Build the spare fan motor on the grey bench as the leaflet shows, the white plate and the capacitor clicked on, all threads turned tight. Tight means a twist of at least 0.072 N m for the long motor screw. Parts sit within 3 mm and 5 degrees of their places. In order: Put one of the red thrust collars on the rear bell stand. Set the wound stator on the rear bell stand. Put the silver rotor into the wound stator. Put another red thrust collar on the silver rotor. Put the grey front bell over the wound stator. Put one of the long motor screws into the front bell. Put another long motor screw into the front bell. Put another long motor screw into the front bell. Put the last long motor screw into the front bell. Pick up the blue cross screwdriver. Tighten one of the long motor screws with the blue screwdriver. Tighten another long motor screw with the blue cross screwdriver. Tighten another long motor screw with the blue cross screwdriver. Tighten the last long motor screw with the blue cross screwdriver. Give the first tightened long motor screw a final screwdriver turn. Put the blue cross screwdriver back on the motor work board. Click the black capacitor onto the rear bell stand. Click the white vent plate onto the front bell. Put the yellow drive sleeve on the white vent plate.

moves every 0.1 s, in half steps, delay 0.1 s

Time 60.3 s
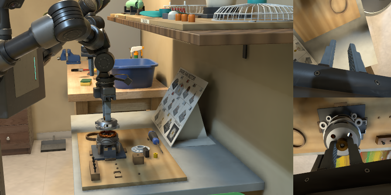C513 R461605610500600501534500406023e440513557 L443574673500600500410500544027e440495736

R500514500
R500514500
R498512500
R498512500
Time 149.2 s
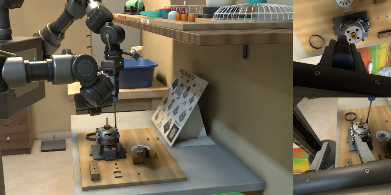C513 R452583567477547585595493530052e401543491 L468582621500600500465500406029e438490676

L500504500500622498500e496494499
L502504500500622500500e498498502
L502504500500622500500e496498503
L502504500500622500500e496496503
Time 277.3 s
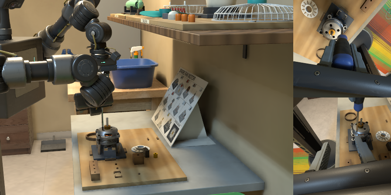C513 R452583567477547585595493530052e401543491 L457578600500600500418500442029e437497661

L492502499500492500500
L496502501
hold
hold
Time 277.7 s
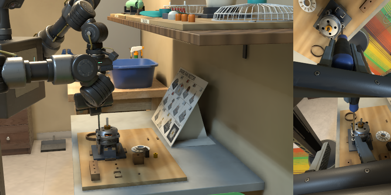C513 R452583567477547585595493530052e401543491 L454578600500600500423500436029e437497661

L498514500500496500500
L496526501500492500500
L496532501
L500526500
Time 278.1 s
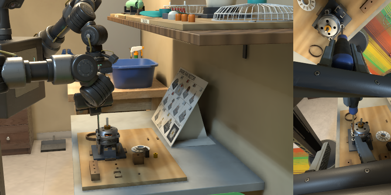C513 R452583567477547585595493530052e401543491 L454581600500600500425500434029e438498661

L500516500
hold
hold
hold
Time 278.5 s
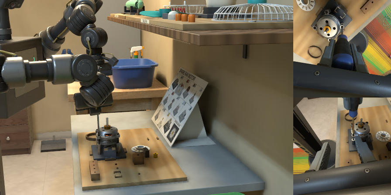C513 R452583567477547585595492530052e401543491 L454583600501600500425501433029e439500661

L500508500500522500500
L500508500500546500500
L500508500500562500500
L500508500500564500500
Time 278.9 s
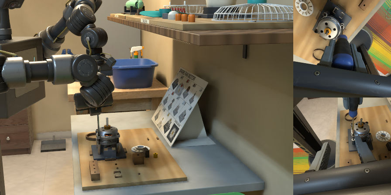C513 R452583567477547585595493530052e401543491 L454583600501600500414501448029e438499660

L500508500500564500500
L500508500500564500500
L500508500500564502500
L500508500500564500500
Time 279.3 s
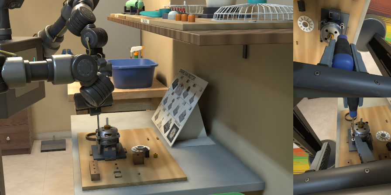C513 R452583567477547585595493530052e401543491 L454583600501600500401501489029e436497660

L500508500500564500500
L500508500500564500500e494494501
L500508500500564502500e498496500
L500508500500562502500e500498502
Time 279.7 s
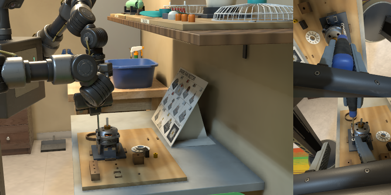C513 R452583567477547585595492530052e401543491 L454583600501600500405501531029e434495660

L500508500500548502500e503500504
L498508500500534500500e503502504
L500502500500490500500e494494501
hold
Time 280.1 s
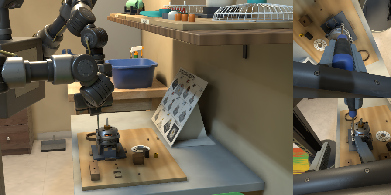C513 R452583567477547585595493530052e401543491 L454583600501600500417501555029e435495660

hold
hold
hold
L500482500e495490505
L500466500500494500500e495488507
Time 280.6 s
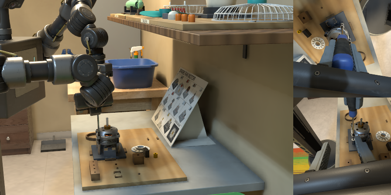C513 R452583567477547585595493530052e401543491 L454583600500600500412500547029e434495660

L500470500500456500500e501496508
L498488502500416500500
L500500502500392500500
L500502500500386500500
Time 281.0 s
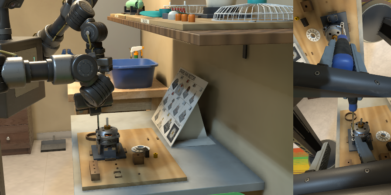C513 R452583567477547585595493530052e401543491 L454578600500600500401500512029e435495661

L500504500500384500500e512514500
L498502500500384500500
L500502502500386498500e504504499
L500502502500384498500e498498500
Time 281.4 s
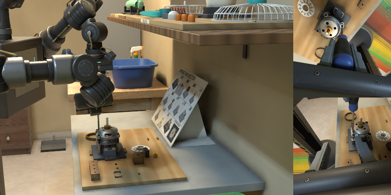C513 R452583567477547585595493530052e401543491 L454578600500600500421500438029e439499661

L500502502500386500500e492490499
L498502500500386500500e494492499
L498502500500386500500e496494499
L498502500500392498500e496496503
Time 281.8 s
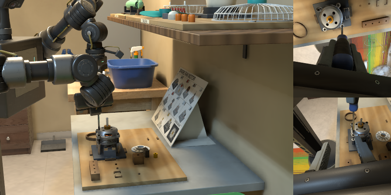C513 R452583567477547585595493530052e401543491 L454578600500600500488500401029e439499661

L494500503498426498500e498492511
L489500508493462495500
L478498514488478492500e510480543
L467496518484478489500
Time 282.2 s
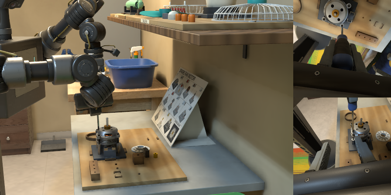C513 R452583567477547585595493530052e401543491 L453578600503600498532497405029e440499663

L461492521481474487500
R499500504 L459492522477474486500
R495496517500496500500 L459494522477474488500
R488492535500490500500 L459494522476472488500
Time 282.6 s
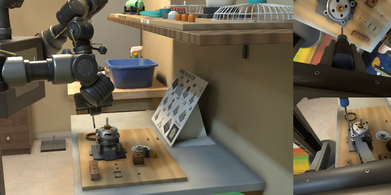C513 R452583567477547585595493530052e401543491 L445576604514598485547481414029e443496673

R479482567500484500500 L460494524476474490500
R472472592500478502500 L463492523476476492500
R467466610502474502500 L471494517483482495500
R467468612505472503500 L482498511489488496500
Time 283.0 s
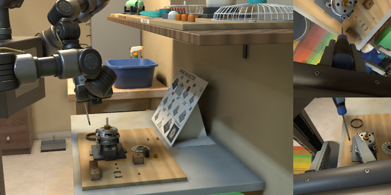C513 R448578581466547582591493541052e406542494 L438575608524593473559464427029e444495681

R465480602505478503500 L491502504
R465494590505484503500 L496502501498498500500
R466510573502492502500
R468522561502496500500
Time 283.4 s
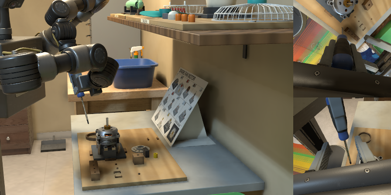C513 R441575601454544577584494553052e418544502 L436574609526592471561461431029e444493681

R473524543
R483518528
R492510514
hold
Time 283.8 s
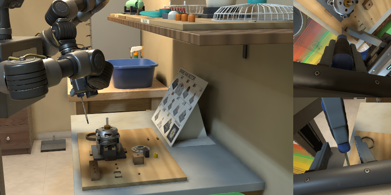C513 R436578609454544577584493554052e421548505 L436574609526592471561461431029e444494682

hold
R500502500500500500460
R500504500500500500460 L500502500500498498500
R500504500500500500460
hold
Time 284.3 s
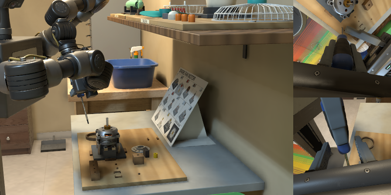C513 R436579609454544577584493554052e421549505 L436574609526592471561461431029e444493682

hold
hold
R500502500500500500462
R498502500 L500502502500500500500
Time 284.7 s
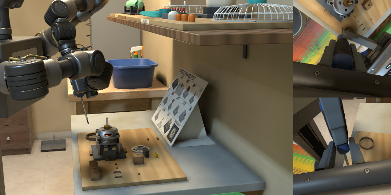C513 R436579609454544577584493554027e421549505 L436574609526592471561461431029e444493681

hold
hold
R498502500500500500500
hold
hold
L502502500500500500526
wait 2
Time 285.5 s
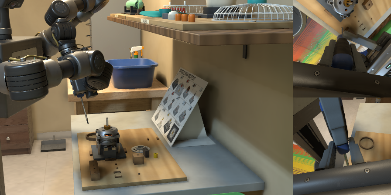C513 R436579609454544577584493554027e421549505 L436574609526592471561461431036e444493681

hold
L498502500
hold
L496494503
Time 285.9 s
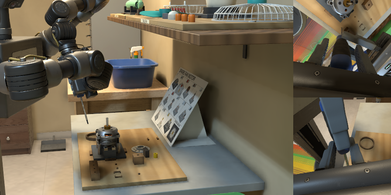C513 R436579609454544577584493554027e421549505 L436574609526592471561461431055e444494682

L493480507
L487454517
L479428528
L480424546502500502500e461448564
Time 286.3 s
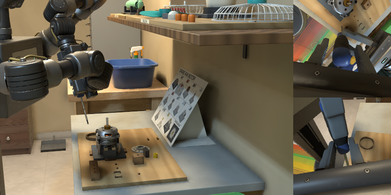C513 R436579609454544577584493554027e421549505 L434568611526592471561461431055e442491684

L488446567507500505500
R506504501496502499500 L504482589512500510500
R521510504491502497500 L517516605515500514500
R542518507483504495500 L527536617517500517500
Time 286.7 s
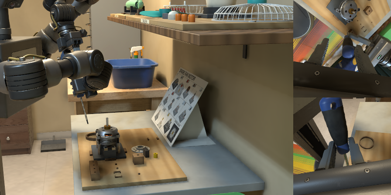C513 R437579609455545577584493553027e421549505 L433559625523594475563467430055e438485697

R565526511472508491500 L530542623519500517500
R578532515463510486500 L528540623519500517500e501518595
R584536515461512485500 L526540623519498517500e487508596
R584544517461514485500 L524538622519498517500e486512590
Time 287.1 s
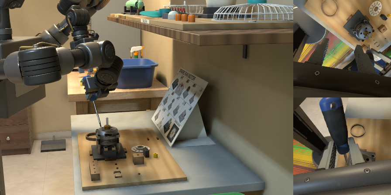C513 R450584611462562569587498550027e428541513 L438567648512598487565483426055e443490716

R585554523462514482500 L523538616519500515500e484512580
R587568531462514482500 L522534598517500513500e479504563
R588574537462516482500 L517524572512500508500
R584576540464518480500 L509514541507500505500
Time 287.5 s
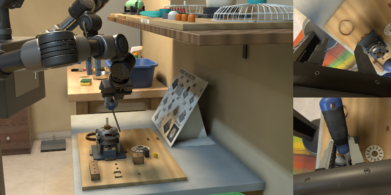C513 R466595616475580554591500542027e437532530 L443573669502600498567497426055e440493732

R584576540464518478500 L503506518
R586576537464518478500
R586576539466518480500
R587576541468518477500
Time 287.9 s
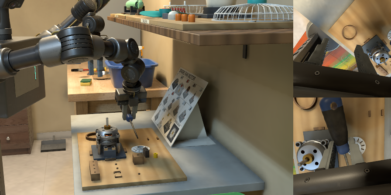C513 R483609624491594534595497532027e445531552 L443574673500600500567500425055e439494735

R586574539467518475500
R584574538467518475500
R580574537469518477500
R564566531476514480500
